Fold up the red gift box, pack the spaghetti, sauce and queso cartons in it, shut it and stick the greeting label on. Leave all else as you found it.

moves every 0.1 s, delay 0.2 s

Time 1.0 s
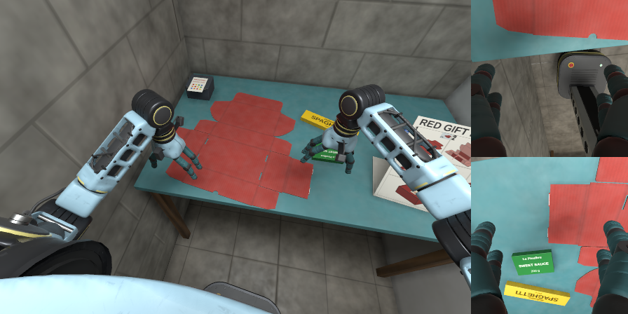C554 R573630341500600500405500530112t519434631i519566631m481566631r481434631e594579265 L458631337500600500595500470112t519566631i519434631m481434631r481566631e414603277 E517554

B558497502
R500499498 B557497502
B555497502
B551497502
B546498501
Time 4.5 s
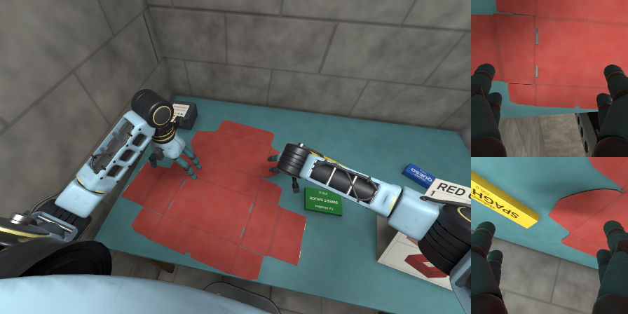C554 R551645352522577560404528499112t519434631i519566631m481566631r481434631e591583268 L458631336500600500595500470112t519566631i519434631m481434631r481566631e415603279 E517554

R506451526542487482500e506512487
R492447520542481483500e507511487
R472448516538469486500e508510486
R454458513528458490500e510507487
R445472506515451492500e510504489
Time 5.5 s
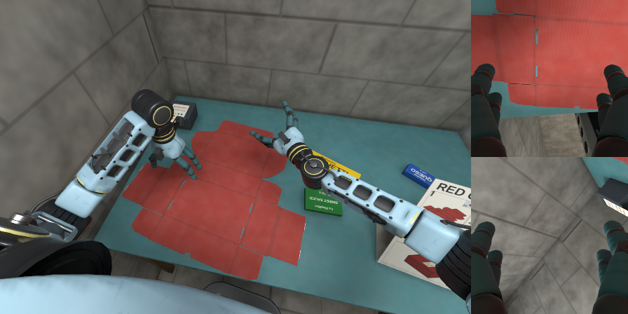C554 R528617365451514586437562453112t519434631i519566631m481566631r481434631e599588258 L458631336500600500595500470112t519566631i519434631m481434631r481566631e415603279 E517554

R437535419494444470500e489512498
R437544407496443465500e481516501
R449548405498445461500e476517503
R468548413499451458500e474516504
R489544427500458457500e474515504
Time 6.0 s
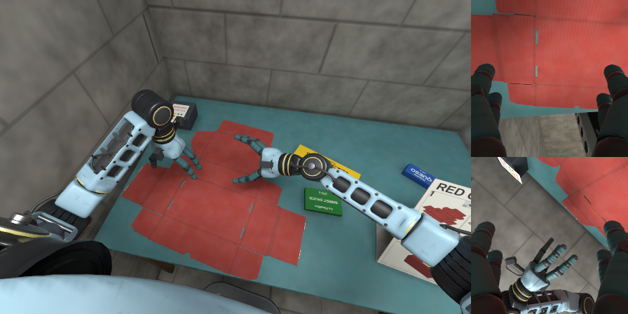C554 R505631336418545535506567426112t519434631i519566631m481566631r481434631e597591257 L458631336500600500595500470112t519566631i519434631m481434631r481566631e414603279 E517554

R506537443501465457500e475513504
R518529458502472459500e476511504
R524520470503478462500e478510503
R527512480504484465500e480508502
R527505487504489468500e481507501
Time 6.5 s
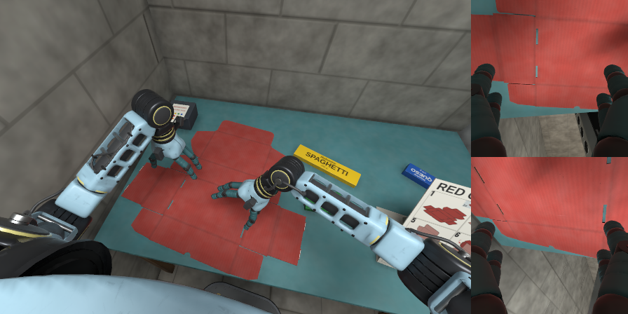C554 R503648309450587497576542450112t519434631i519566631m481566631r481434631e588597258 L458631336500600500595500470112t519566631i519434631m481434631r481566631e415603280 E517554

R525499492504493472500e483506501
R522496495504495477500e486505501
R518495497503497482500e489504501
R514495498503498486500e491503501
R509496499502500491500e493502501
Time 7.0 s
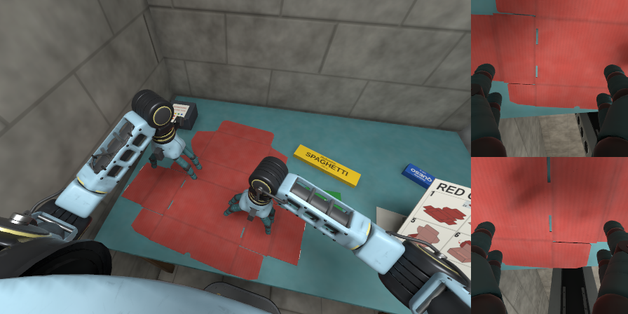C554 R514650304489599498593509463112t519434631i519566631m481566631r481434631e581600258 L458631336500600500595500470112t519566631i519434631m481434631r481566631e415603280 E517554

R506498499501500495500
R503499499
R501499499500500499500
hold
hold
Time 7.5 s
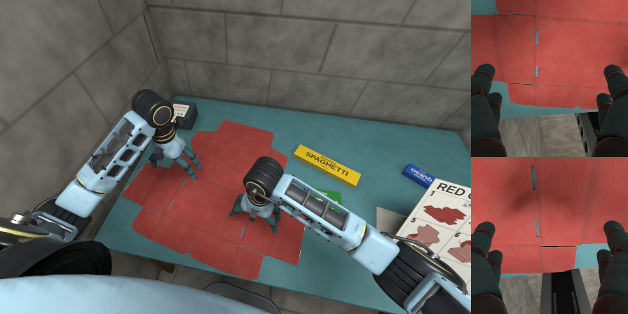C554 R517649304500600500593500464112t519434631i519566631m481566631r481434631e579601258 L458631336500600500595500470112t519566631i519434631m481434631r481566631e415603280 E517554

hold
hold
R501499498
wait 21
R500502501t500510500i500491500m500491500r500510500 L494507498500501500500t500490500i500510500m500510500r500490500e490495497
R500504504t500512500i500488500m500488500r500512500e500495505 L487515497t500488500i500512500m500512500r500488500e480490493
R499508505t500511500i500489500m500489500r500511500e501494506 L480522496500502500500t500489500i500511500m500511500r500489500e472485490
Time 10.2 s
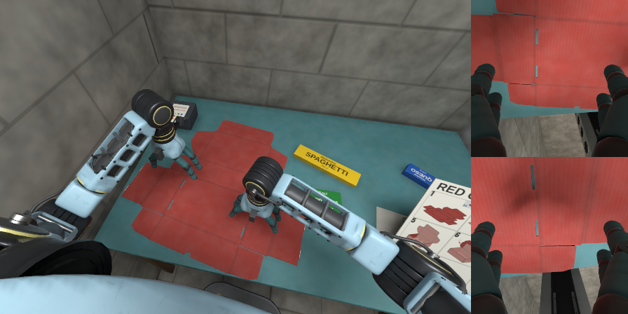C554 R517649304500600500593500464112t519434631i519566631m481566631r481434631e579601258 L458631336500600500595500470112t519566631i519434631m481434631r481566631e415603280 E517554

R500510503t500509500i500490500m500490500r500510500e502494506 L478523495500502500500t500491500i500510500m500510500r500490500e472483489
R500512501i500491501m500491501r500509501 L478523495500502500500i500510501m500510501r500490501e477486488
R501513499t500503500i500497500m500497500r500503500 L480523495501502500500t500497500i500503500m500503500r500497500
R501513499t500505500i500493500m500493500r500507500 L481524496501502500500t500494500i500509500m500509500r500491500
R501513499t500514500i500479499m500479499r500521499 L482526496501502500500t500485500i500522499m500522499r500478499
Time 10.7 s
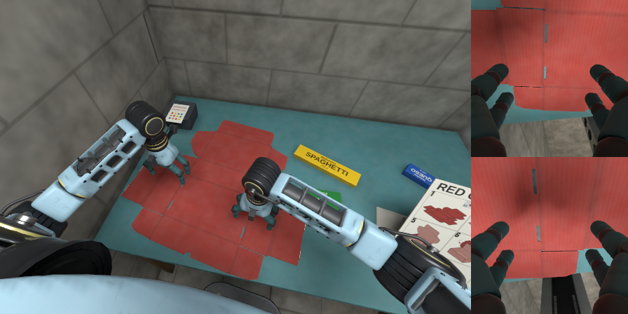C554 R517652305500600500593499464084t519450631i519551632m481551632r481450632e579599260 L451639335500600499595500468084t519550631i519450632m481450632r481550632e405598276 E517554

R501513499t500503500i500496500m500496500r500504500 L484527496500502500500t500496500i500505500m500505500r500495500
R501513499t500495499i500506499m500506499r500494499 L487529497t500505499i500493499m500493499r500507499
R500513499 L492530498
R500513499 L496531498
R501513499 L498531498t500502500
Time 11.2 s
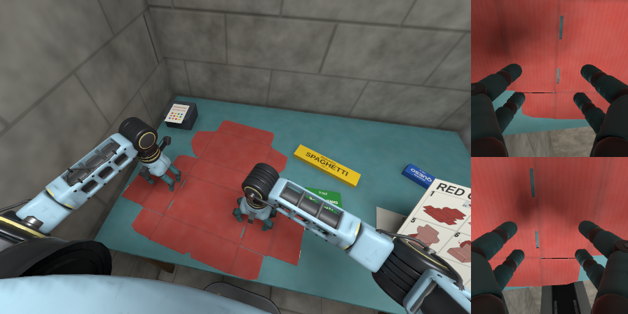C554 R517658306500600500593500464069t519456631i519541632m481541632r481459632e578600259 L443650334500600500594500465067t519543631i519460632m481460632r481540632e402597270 E517554

R501513499 L499529498
R501509499 L500521498
hold
hold
hold
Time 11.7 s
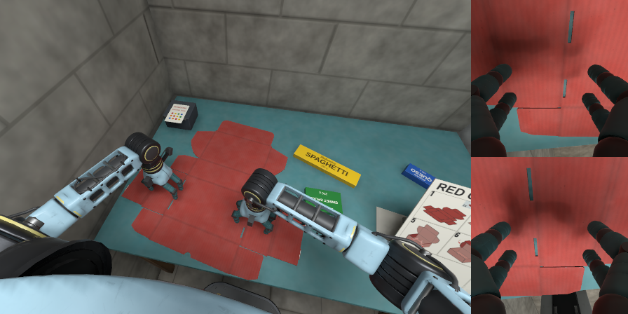C554 R517664306500600500593500464081t519451631i519548631m481548631r481452631e577601259 L442663334500600499594500465080t519548631i519452631m481452631r481548631e404599268 E517554

L501499499
hold
R501504499 L501503499
R501511499 L501511499
R501518499 L501518498
R502521498 L501521498
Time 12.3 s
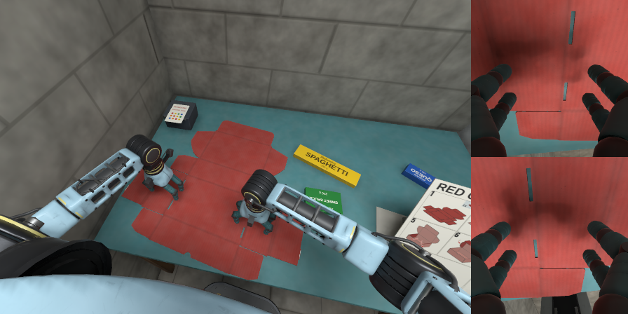C554 R517665306500600500593500464081t519451631i519548631m481548631r481452631e577601259 L442665334500600500594500465080t519549631i519452631m481452631r481548631e404600268 E517554

R502519498 L501518498
hold
L501504499
hold
hold
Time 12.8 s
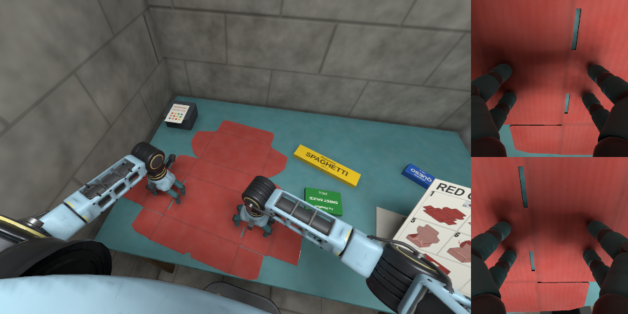C554 R518672306500600500593500464081t519451631i519548631m481548631r481451631e576603258 L442672334500600500594500465081t519548631i519452631m481452631r481548631e406602268 E517554

R507502496500498500500 L506501493500499500500r500501500
R513502493500497500500 L511501487500498500500m500499500
R519502491500496500500 L516501481500497500500
R521502490t500500501r500501501 L517501480500496500500i500500501
R517502492500497501500 L513501484m500501501
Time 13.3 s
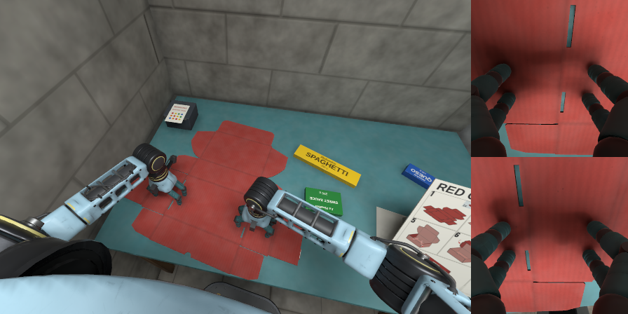C554 R520671305500600500594500466080t519451631i519548631m481548631r481450631e578603257 L445671332500600500594500466081t519548631i519451631m481451631r481548631e407602267 E517554

Rr500502501 Lr500502501
R504502498500499500500t500502500 Lm500501500
R502502499i500502500 Li500502500
Rm500502501 Li500502500m500502500
Ri500503500m500502500 Li500503500m500501500r500501500
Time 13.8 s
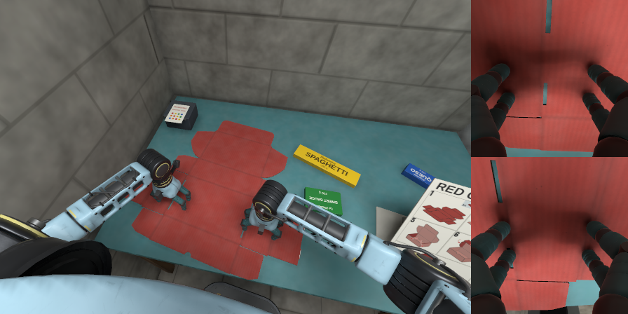C554 R524671303500600500595500469080t519451631i519547631m481547631r481451631e582602255 L448671328500600500595500469082t519548631i519450631m481450631r481549631e407603265 E517554

Rm500503500r500502500
Ri500501500 Le511510492
Li500503500e520518486
Ri500499500m500504500r500501500 Le527522481
Rt500499500 Le523518485
hold
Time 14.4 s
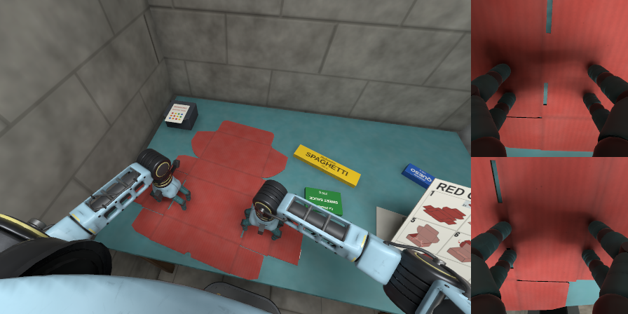C554 R524671303500600500595500469081t519452631i519549631m481547631r481452631e583602255 L448671328500600500595500469081t519548631i519451631m481451631r481549631e409605263 E517554

Rm500504500 Lr500500499
hold
Rm500505500
hold
hold
R498483488502501504500t500506497i500493496m500495496r500506496 L492481491499501497500t500494497i500508495m500508496r500492495
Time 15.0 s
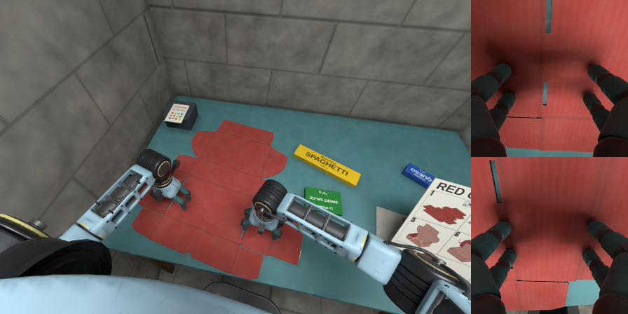C554 R524671303500600500595500469081t519451631i519549631m481549631r481452631e582602256 L448671328500600500595500469081t519548631i519451631m481451631r481549631e415610259 E517554

R494467474504501509500t500513487i500487487m500489488r500512487 L481465482498501494500t500488488i500512488m500513488r500487488
R488466453506502517500t500516485i500484485m500486487r500515485e537505462 L464462468496502489500t500487498i500517500m500518500r500481500
R484481437508503522500t500515484i500485484m500483484r500515484 L451476457494503485500t500481496i500527494m500528495r500472494
R486504432508503524500t500506494i500494495m500492494r500506495 L444499456494503484500t500499496i500501496m500501496r500499496
R491519438507503521500t500506498i500490496m500488495r500510496 L446514464495503486500t500498497i500504496m500504496r500496496
R497519458504501515500t500502497i500497496m500497496r500503496 L462517477496502491500t500494497i500510495m500510495r500490495
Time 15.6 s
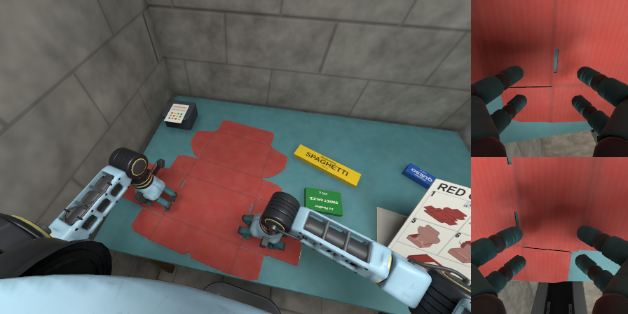C554 R520663291485599506593516468047t519469616i519532617m481535619r481467617e592604245 L438662319511599497594489467047t519533626i519470626m481470627r481530626e406604249 E517554

R499512478t500502497i500498496m500498496 L480511489t500504500i500493500m500492500r500507500
Rt500500499i500501499m500501499r500499499 Lt500500498i500500499m500500499r500500499
R500501498t500507497i500490495m500490495r500510495 Lt500508498i500487498m500487497r500514498
Rt500500499i500500499m500500498r500500499 Lt500501499i500497499m500498499r500503499
Rt500502498i500496498m500496498r500504498 L500499499t500496498i500506497m500506497r500494497
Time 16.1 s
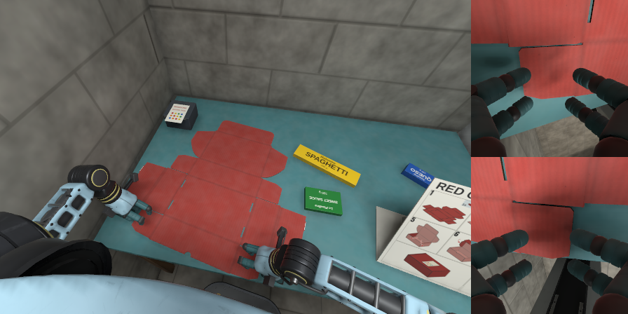C554 R518668275466593513587536467037t519473611i519526612m481527612r481473612e601604229 L424666310524597491590475466043t519532621i519472622m481472622r481528621e403600240 E517554

Rt500496501i500505501m500504501r500495501 Lt500503499i500495498m500495498r500505499
hold
Rt500498501r500497501 L501499499
Rm500502500 Li500496500
hold
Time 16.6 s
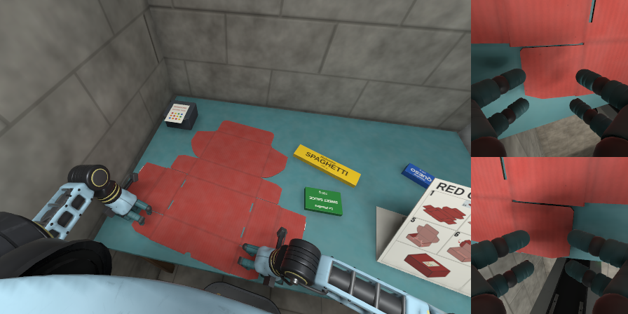C554 R518668275466593513587536467034t519474610i519525610m481525611r481475610e601604229 L424666310523597491591475466051t519535619i519467619m481467619r481533619e403600240 E517554

hold
L500506499
L500513499
L500518499
R501500499 L500518499
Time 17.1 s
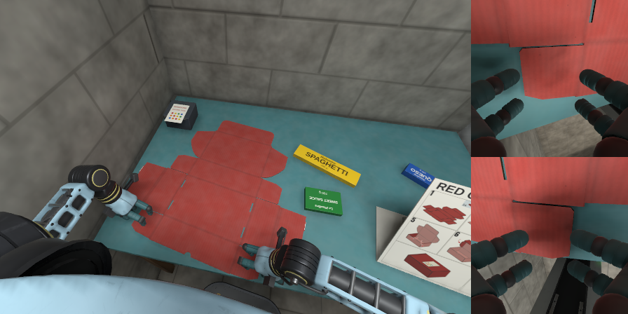C554 R518668275466593513587536467036t519474611i519526611m481527611r481474611e601604229 L424668310523597491591475466057t519537619i519463619m481463619r481537619e403600241 E517554

R505500500 L503513496501499500500
R508500500500498500500 L507506493501498500500
R511499501 L511502490501497500500
R512499501500497500500 L512501489500497500500
R513499501500497500500 L512501489500497500500
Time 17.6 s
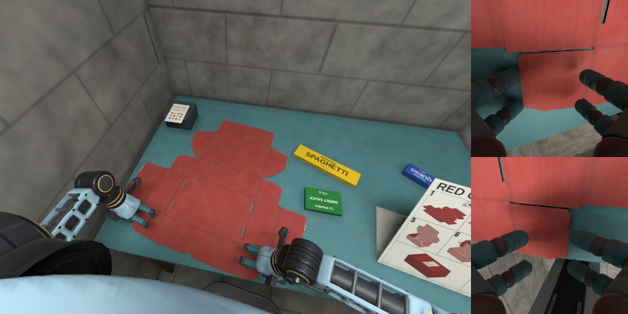C554 R520668275466593512588536469036t519474611i519526611m481527611r481474611e602603229 L426672309523597492591475467057t519537619i519463619m481463619r481537619e405602239 E517554

R512500501500497500500 L512501489499497499500m500500501
L509501492
hold
hold
L501501498
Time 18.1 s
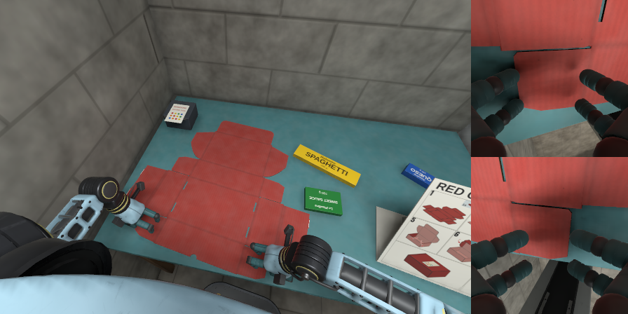C554 R523668276466593511589536471036t519474611i519526611m481527611r481474611e605601229 L429672306524597493592475470057t519537619i519463619m481463619r481537619e406602236 E517554

Li500500501m500500501
hold
R500503499 L499501500
R500510499 L496502502
R499516499 L495502503500501500500
R498520499 L496502503
R498517499500501500500
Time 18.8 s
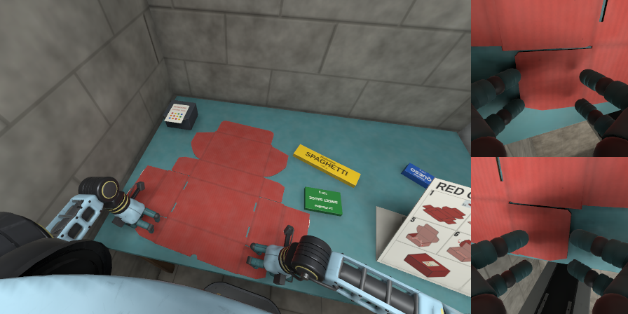C554 R523670276466593511589536472036t519474611i519526611m481527611r481474611e604602229 L429672306524597492592475471055t519537619i519465619m481465619r481537619e406602237 E517554

Li500497501m500497501
R500504499 L499501500500500499500m500496501
Li500496501
Ri500501501 Lm500495501
Rm500501501 Li500495501
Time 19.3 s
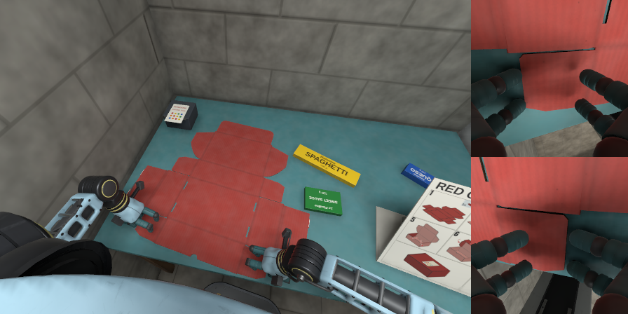C554 R523675276466593511589536471036t519474611i519526610m481526610r481474611e603603229 L428673307523597492592475470055t519537619i519466619m481466619r481537619e405602238 E517554

R499501500 L500501499m500494501
R495501501 L505501497
R491501503i500502502m500502502 L510501496i500495501m500494501
R491501503 L510501496i500496500
Ri500503502 L508501497
R497500500m500502502 L504500498m500498500
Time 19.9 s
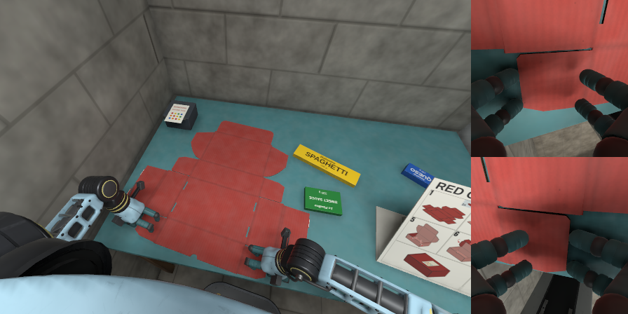C554 R522675276466593511589536471036t519474611i519525610m481526610r481474611e602604229 L429672307523597493592476470058t519537619i519462619m481462619r481537619e406602237 E517554

R497500500 L503498498
R498499500 L502498499i500499499m500500499
R498498500 L502497499i500500499
R498497500 L502496499i500501499m500501499
R498496500 L502494498
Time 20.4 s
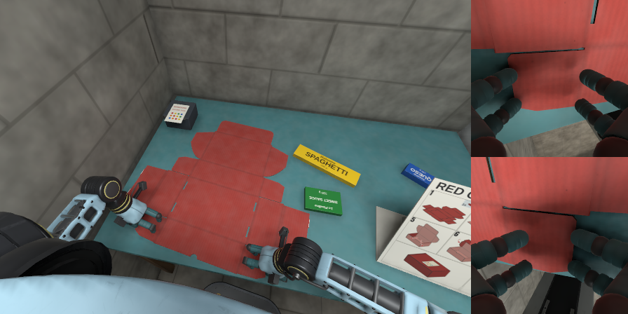C554 R521674277466594511589535471037t519474611i519527611m481527611r481474611e601604230 L431672306523597493592476470060t519537619i519461620m481461620r481537619e406602236 E517554

R498493500 L502491498i500502498m500502498
R498489500i500500499m500499499 L503488498500500499500
R496483500501500502500i500499499 L504482498498500494500i500503498m500502498
R494479501502500504500i500498498m500498498 L505477498496500488500m500502498
R491476502502500506500 L507473497494500483500
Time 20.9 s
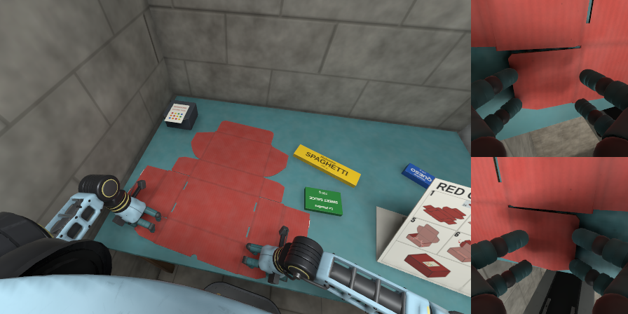C554 R521672277466593511589536471039t519474611i519529613m481529613r481474611e602604230 L431669306524597492592475470059t519537619i519462619m481462619r481537619e406602236 E517554

R488474503503500507500m500497498 L509472496493500480500m500503498
R483475504503500508500i500498497m500497497 L512472495493500478500i500502498
R480477506503500509500i500498498 L515474494492500476500i500502499
R476479507503500509500 L518477493492501476500
R473482508503500509500 L521480492492500477500e501502505
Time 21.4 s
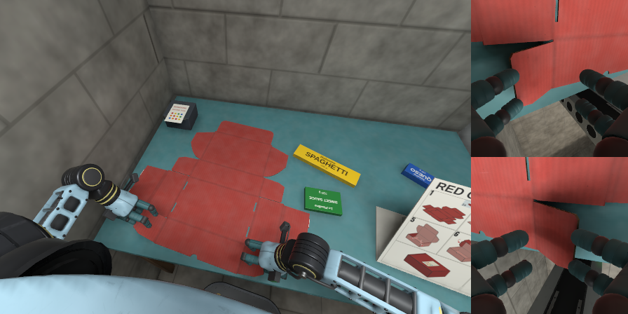C554 R518662278460591514586542472037t519474611i519527611m481527611r481474611e604602230 L433658305543589486585455472057t519537619i519464618m481463619r481537619e405601237 E517554

R469486509502500507500m500501501 L526485491495500483500i500499501e497498500
R467490510501500506500i500502502m500502502 L530489489i500498502m500498501e498497495
R464495511501500504500i500503503m500503503 L534495488i500497502m500497502
R464501511501500504500i500504504m500504504 L536500488i500496503
R467509510501500503500i500505505m500505505 L534508488499500498500i500494503m500495503
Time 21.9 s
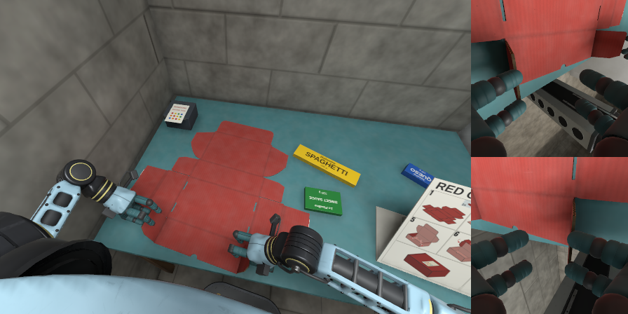C554 R507654281451586516582551473033t519474611i519523608m481523607r481474611e600604233 L442649303564574479570432477054t519537619i519467617m481467617r481537619e405601238 E517554

R471516508501500503500i500507505m500506505 L531515489i500493503m500494503
R475522507501500503500i500508505m500508505 L527522491i500492503m500492503
R478526506501500503500i500509505m500509505 L523526492i500489503m500490503
R480524506502500504500i500502500m500505502 L519526493i500494501m500493501
R485525504i500500499m500500499 L515525493i500497500m500500499
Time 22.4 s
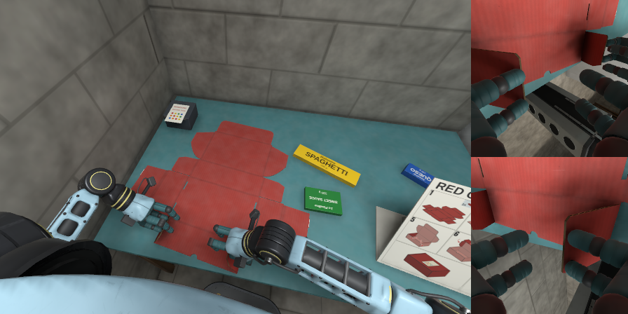C554 R493659286448584517579555474038t519474611i519527612m481527612r481474611e587610238 L457653298566572479569431477057t519537619i519464620m481464620r481537619e409604235 E517554

R490524502501500503500i500499499m500499498 L512524495i500499499m500502499
R494522501501500502500i500499499m500498498 L508522496i500500499
R497515500 L505516498
Li500500499m500501500
R500503499 Li500500499
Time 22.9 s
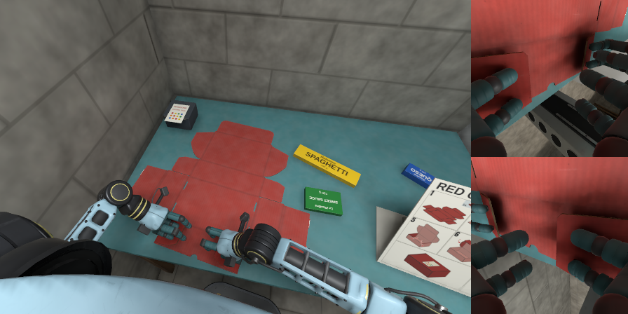C554 R488668288445581518577558475037t519474611i519527611m481527611r481474611e583611238 L462663296566572478568430477059t519537619i519461620m481462619r481537619e412606235 E517554

hold
Li500500499
Li500501500
Rm500501501
hold
R507487498t500490508i500512509m500512509r500490508 L495487502502500505500t500492494i500508494m500508494r500492494
R518466496499500497500i500515510m500514510 L485466509504500514500
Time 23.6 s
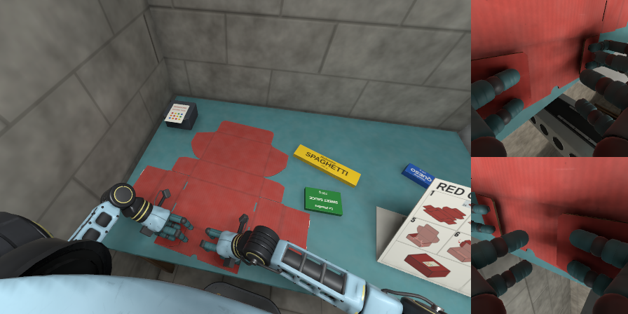C554 R487670288444581518577558475036t519474611i519526610m481526610r481474611e582612238 L462665296566572479568431477057t519537619i519464619m481463619r481537619e413606235 E517554

R533449498498500494500m500515509 L474450520507500520500m500507494r500493494
R547445504497500490500i500505503m500506504 L468447533507500521500t500496496i500504496m500504496r500496496
R555453516496500488500i500499500m500501501 L469457548506500518500t500498499i500503499m500503499r500497499
R558465531496500488500m500497498 L475472562504500514500t500493497i500510496m500510496r500490496
R555479546496500489500m500497498 L484487571503500510500t500499500i500501500m500500499r500499500
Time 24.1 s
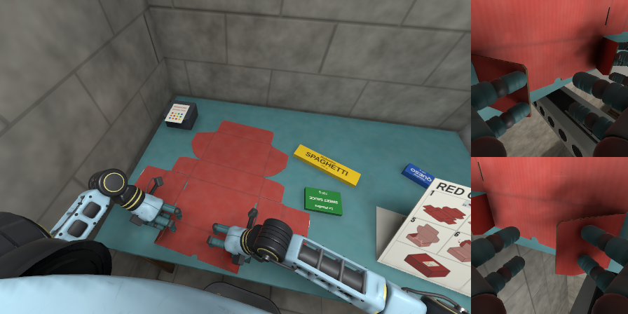C554 R499655288451585517581552474059t519464619i519539620m481541621r481464619e593606240 L454651303550585484581448473039t519527612i519472612m481472612r481528612e405602241 E517554

R551490557497500491500 L492498576502500506500t500497498i500505498m500504498r500495498
R547497564497500493500m500499499 L498504577502500505500t500503500i500496500m500496500r500504500
R545500566498500495500m500499500 L501507578502500504500t500502500r500503500
R543501566498500495500 L501508578502500504500
R544502566499500495500 L501509578503499504500
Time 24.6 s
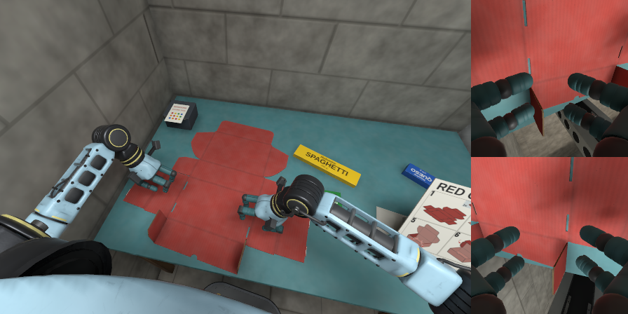C554 R521648308463592512587539471057t519464619i519537619m481537619r481464619e597597251 L448647333539591486587459472033t519525610i519476611m481476610r481524611e407602270 E517554

R542511559499500495500 L499517571
R540526547500500496500 L495531560503499503500
R531531529 L493535540
R519523514 L495525521
hold
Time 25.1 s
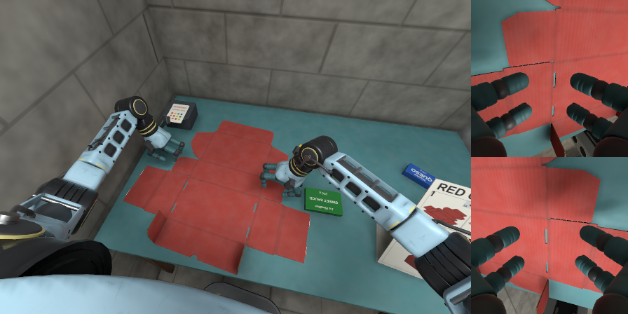C554 R536652331468594509590533471057t519464619i519537619m481537619r481464619e592592260 L447653361536592487588462472036t519526611i519474611m481474610r481526611e419597291 E517554

R502503499501501499500
hold
hold
R501500499
hold
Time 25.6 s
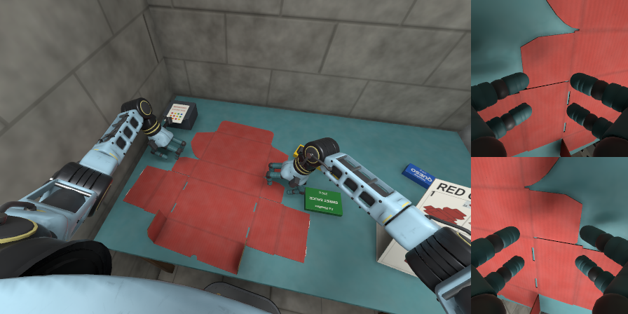C554 R541658335469595510590532470057t519464619i519537619m481537619r481464619e590592262 L446660367535593489589464471036t519526611i519474611m481474611r481526611e424595297 E517554

L501499498
hold
L501499498
L501499498
hold
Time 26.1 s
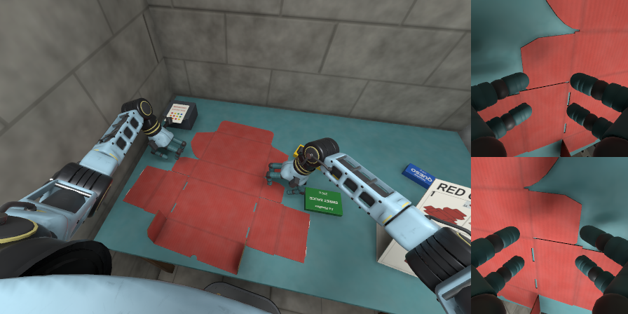C554 R541658335469595510590532470057t519464619i519537619m481537619r481464619e590592261 L446660366534593489589464471036t519526611i519474611m481474611r481526611e424595297 E517554

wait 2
R500501498 L501501498
R500508498e497510500 L501508498e502508502
R500516499e497519500 L501516499e502516502
R501521499e498524501 L500521499e502522502
R501519499e499521501 L500518499e501520502
R501511499 Le501512502
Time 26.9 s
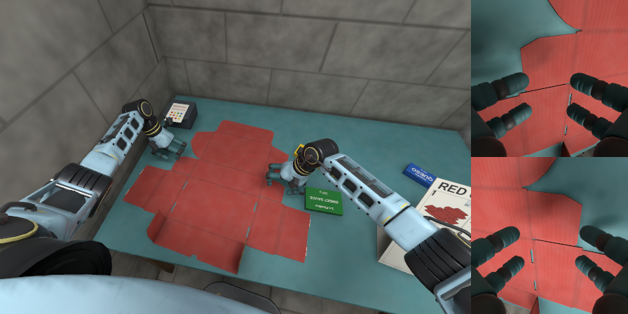C554 R541658335469595510590532470057t519464619i519537619m481537619r481464619e590593261 L446661366534593489589464471036t519526611i519474611m481474611r481526611e424596297 E517554

L501504498
L501500498
hold
hold
hold
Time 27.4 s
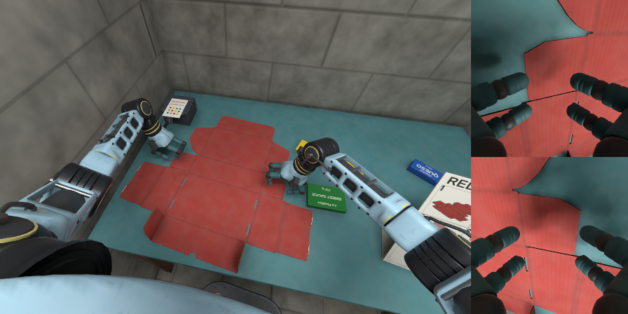C554 R541658335469595510590532470057t519464619i519537619m481537619r481464619e590593261 L446660366534593489589464471036t519526611i519474611m481474611r481526611e424596296 E517554

R500507499 L501506499
R500514499 L501512500500501501500
R500519499 L501518500
R499519500 L502518501
R494514502 L506513498
R490507503 L509506497
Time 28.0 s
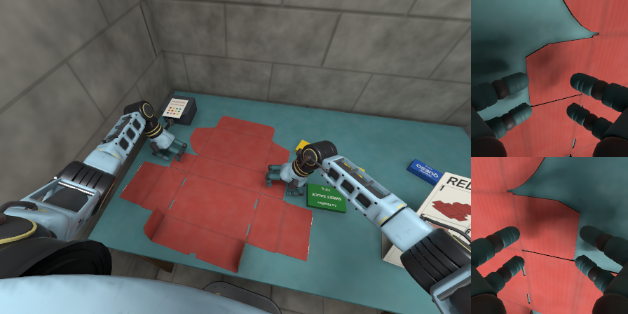C554 R541662336469595510590532470057t519464619i519537619m481537619r481464619e588594261 L446664367534593488589464471036t519526611i519474611m481474611r481526611e426595298 E517554

R490503502 L508502496
hold
R495501500 L504500498
R495499500 L504498498
R496498500501500501500i500499500
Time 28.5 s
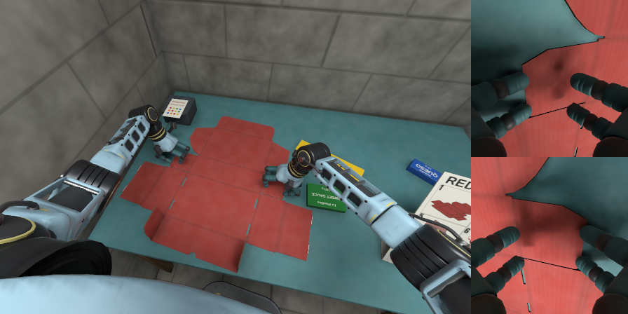C554 R539664337471595510590531470057t519464619i519537619m481537619r481464619e585594264 L448667367533594489589465470036t519526611i519474611m481474611r481526611e428595299 E517554

R497498500 L504497498
R497497499 L503496498
R497495499i500497499m500497499 L503494498
R497492499 L504491498
R497487500501500502500i500496499m500496499 L504487497i500501499m500501499
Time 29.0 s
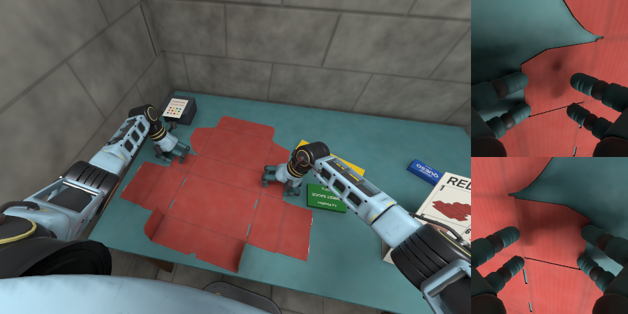C554 R538664337471595510590531470059t519464619i519539620m481539620r481464619e585594263 L448666366533594489589465471037t519526611i519473612m481473612r481526611e427596298 E517554

R496481500502500507500 L506483497500500497500
R495476500504500512500i500495498m500495498 L508479496499500495500
R493472501505499517500 L511476495498500494500
R490471502507499519500i500494498m500494498 L515475494497501493500i500502498m500502498
R487472503507499521500 L518476493497500492500
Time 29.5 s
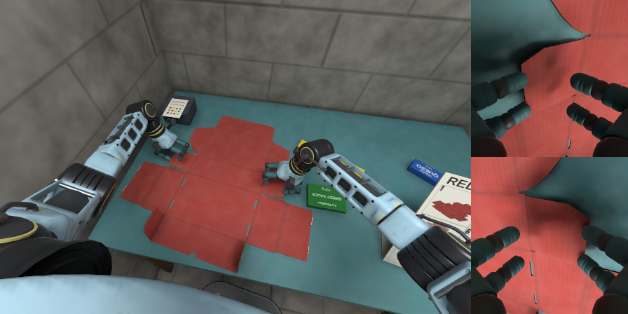C554 R538658337466593511589536470059t519464619i519539620m481539620r481464619e588593262 L449661366535593489588463471038t519526611i519473612m481472612r481526611e425596297 E517554

R484474504507500522500m500495498 L521478492497500491500
R480477505507500521500i500495499 L524482491497500491500
R476481507506500518500m500497500 L526484491497500491500
R472485508504500513500i500499501 L529487490497500493500i500499501
R468490509m500501502 L533490488498500494500i500498502m500498502
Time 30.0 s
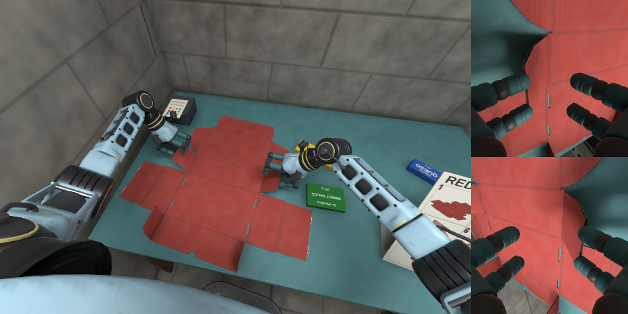C554 R533646339443580519576560475054t519464619i519534617m481534617r481464619e592595258 L455650365543589486584454472035t519526611i519475609m481475609r481526611e424597297 E517554

R465495510i500503502m500503502 L535495487498500495500i500497503m500497503
R464501510i500505502m500505502 L536501487
R467508509i500507503m500507503 L534509488498500496500i500496504m500496504
R470516508i500508503m500508503 L530516489i500495504m500495504
R474522507i500509503m500509503 L526522490499500497500i500494504
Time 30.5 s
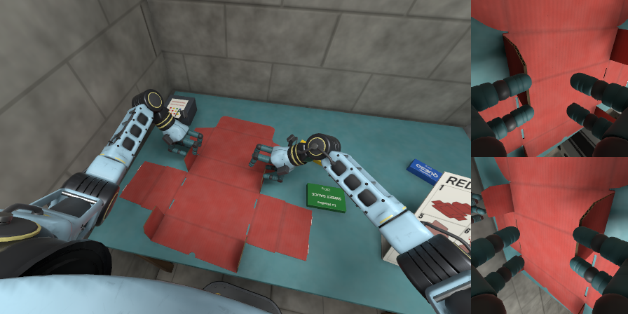C554 R520642343434572522569569477050t519464619i519530617m481530617r481464619e586596261 L468646360550585484581448473034t519526611i519476609m481476609r481526611e427600294 E517554

R477527506m500510502 L523526491499500497500i500492505m500492505
R480524506i500506501m500502500 L519524493499500496500i500495502m500498501
R485524503 L516524493m500501499
R490524501i500502500m500498499 L511524494499500497500i500498500
R493522500 L508522495i500499500
